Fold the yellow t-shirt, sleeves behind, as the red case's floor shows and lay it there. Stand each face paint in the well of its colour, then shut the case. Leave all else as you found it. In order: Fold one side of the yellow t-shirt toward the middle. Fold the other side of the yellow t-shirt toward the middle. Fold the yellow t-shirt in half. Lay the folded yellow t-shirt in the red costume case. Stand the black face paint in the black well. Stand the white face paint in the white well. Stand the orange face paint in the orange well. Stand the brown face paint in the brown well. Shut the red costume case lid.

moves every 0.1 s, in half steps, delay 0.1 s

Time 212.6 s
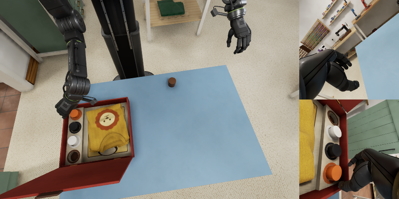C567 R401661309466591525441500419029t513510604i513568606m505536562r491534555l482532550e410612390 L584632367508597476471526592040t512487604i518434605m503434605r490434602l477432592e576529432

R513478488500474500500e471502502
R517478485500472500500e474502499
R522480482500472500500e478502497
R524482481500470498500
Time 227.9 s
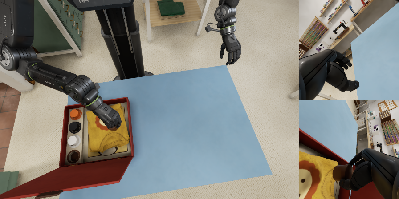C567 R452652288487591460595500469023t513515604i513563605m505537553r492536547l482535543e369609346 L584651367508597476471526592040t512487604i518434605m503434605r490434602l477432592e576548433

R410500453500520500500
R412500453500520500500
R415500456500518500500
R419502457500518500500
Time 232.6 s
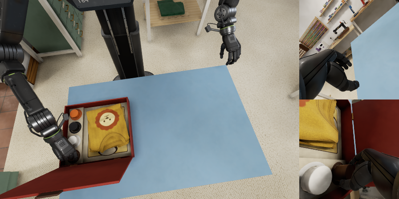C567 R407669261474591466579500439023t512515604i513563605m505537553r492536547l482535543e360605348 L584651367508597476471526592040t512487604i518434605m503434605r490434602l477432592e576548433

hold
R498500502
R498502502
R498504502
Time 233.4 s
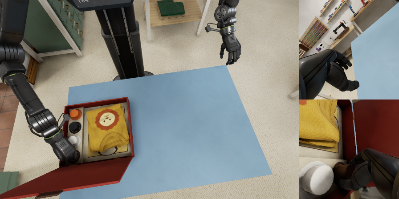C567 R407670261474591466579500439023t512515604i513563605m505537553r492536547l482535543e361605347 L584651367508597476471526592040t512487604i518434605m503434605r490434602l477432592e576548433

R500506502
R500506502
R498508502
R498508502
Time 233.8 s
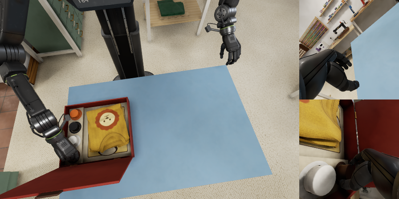C567 R407672261474590466580500440023t512515604i513563605m505537553r492536547l482535543e361605347 L584651367508597476471526592040t512487604i518434605m503434605r490434602l477432592e576548433

R498508502
R500506502
hold
R498498502t504514498
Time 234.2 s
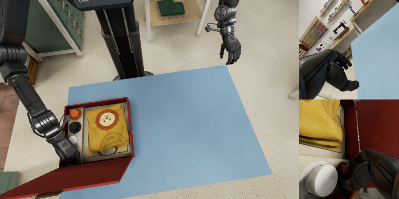C567 R408673261474590466580500440022t511515604i513563605m505537553r492536547l482535543e362606347 L584651367508597476471526592040t512487604i518434605m503434605r490434602l477432592e576548433

hold
hold
hold
hold
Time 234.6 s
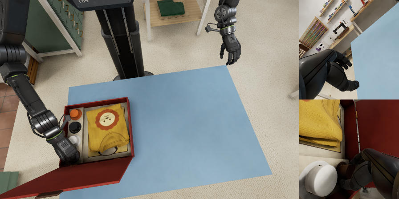C567 R407672261474590466580501440023t512515604i513562605m505537553r492536547l482535543e362606347 L584651367508597476471526592040t512487604i518434605m503434605r490434602l477432592e576549433

hold
Rt502510499i500491499
Rt500502500i500498500
Rt500499500i500501500
Rt500498500
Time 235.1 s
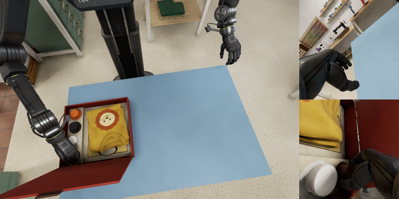C567 R407672261474590466580501440023t512514604i512563605m505537553r492536547l482535543e362606347 L584651367508597476471526592040t512487604i518434605m503434605r490434602l477432592e576548433

Rt500498500i500501500
Rt500497500i500502500
Ri500503500
hold
Rt501499500m500499505r500498502l500499503
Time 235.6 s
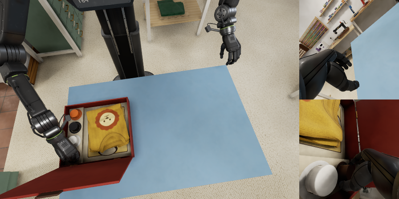C567 R407672261474590466580501440029t512511604i513567605m505537553r492536547l482535543e362606347 L584651367508597476471526592040t512487604i518434605m503434605r490434602l477432592e576548433

Rr500498505
Rm500500505r500499504l501499505
Rm500500505
Rm500500505r500500502l501499503
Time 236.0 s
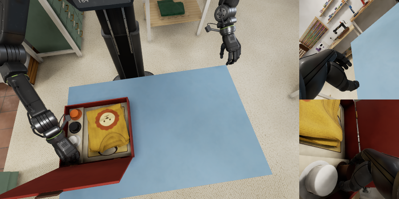C567 R407672261474590466580501440029t513510604i513568605m505537558r492534551l482533547e362606347 L584651367508597476471526592040t512487604i518434605m503434605r490434602l477432592e576548433

Rl500499502
Rr500500502
Rr500500502l500500501
hold
Rr500500502
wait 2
R498496502 L498496502
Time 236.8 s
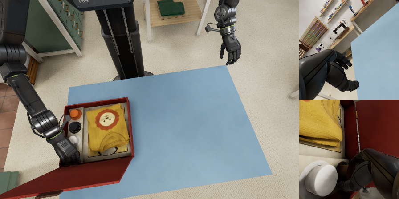C567 R407672261474590466580500440029t513510604i513568605m505536562r492534556l482533550e362606347 L584651367508597476471526592040t512487604i518434605m503434605r490434602l477432592e576548433

R498486502e500488500 L498486502e500488500
R498470502e500470500 L500470502e500470500
R500450502e500454500 L500450502e500452502
R500438502e498444500 L500436502e497442505
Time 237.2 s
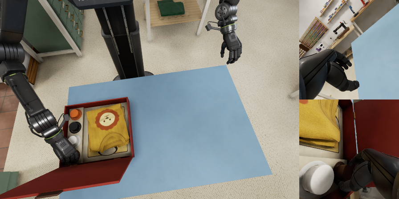C567 R407669261474590466580500440029t513510604i513568605m505536562r492534556l482533550e361604347 L584648367508597476471526592040t512487604i518434605m503434605r490434602l477432592e575547433

R500436502e496442499 L498434502e497440505
R498440502e498444500 L498440502e497444504
R498446502e500448500 L498446502e500448498
R498454502e504450501 L498454502e503452495
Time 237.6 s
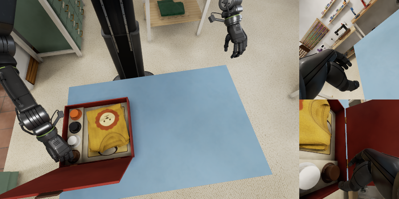C567 R407659261474590466580500440029t513510604i513568605m505536562r492534556l482533550e361594347 L584637367508597476471526592040t512487604i518434605m503434605r490434602l477432592e575536434

R500468502e506460499 L498468502e506464489
hold
hold
L500498502
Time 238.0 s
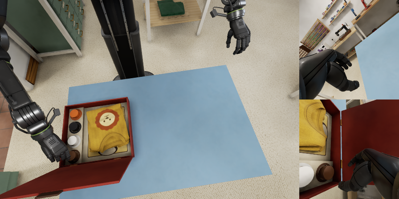C567 R407654261474590466580501440029t513510604i513568605m505536562r492534556l482533550e362587347 L584632367508597476471526592040t512487604i518434605m503434605r490434602l477432592e576530433

hold
hold
B499500500
B491500500
B477500500
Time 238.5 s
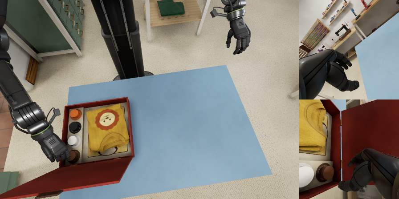C567 R407654261474590466580501440029t513510604i513568605m505536562r492534556l482533550e362587347 L584632367508597476471526592040t512487604i518434605m503434605r490434602l477432592e576530433

B466500500
B466500501
B478500501
hold
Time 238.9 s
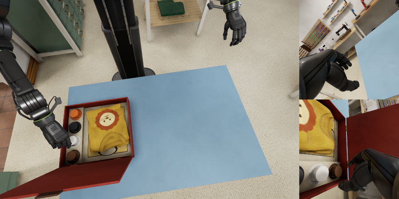C567 R406653275474590465580500440029t513510604i513568605m505536562r492534556l482533550e360587359 L583632381509596475470526592040t512487604i518434605m503434605r490434602l477432592e574529444

hold
hold
hold
hold
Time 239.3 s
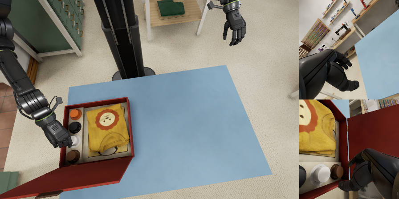C567 R407655273474591467580501440029t513510604i513568605m505536562r492534556l482533550e361587360 L583633379508597476471525592040t512487604i518434605m503434605r490434602l477432592e574530446

hold
hold
hold
hold
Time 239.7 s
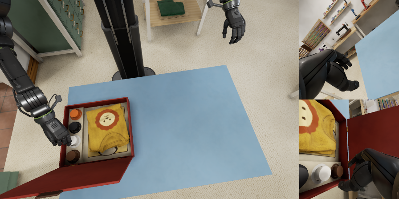C567 R406653275474590466580500440029t513510604i513568605m505536562r492534556l482533550e360587360 L583632381509597475470526592040t512487604i518434605m503434605r490434602l477432592e574530446

hold
hold
hold
R505484507501506496500
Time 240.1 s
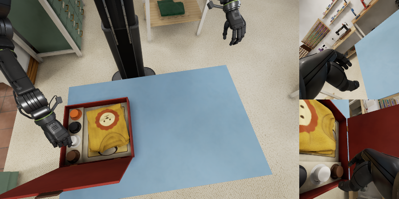C567 R406654274474590466580501440029t513510604i513568605m505536562r492534556l482533550e360587360 L583632380508597476470526592040t512487604i518434605m503434605r490434602l477432592e574530446

R514472509503512495500
R524460511506518491500
R529452510506520489500
R532444511507522487500
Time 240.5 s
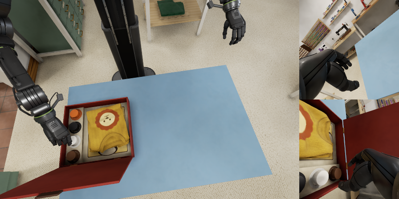C567 R409649275475592470576499434029t513510604i513568605m505536562r492534556l482533550e360588361 L583632380508597476470526592040t512487604i518434605m503434605r490434602l477432592e574530446

R535434509507526485500
R538428506508528483500
R538422502506528483500
R544416495504528482500
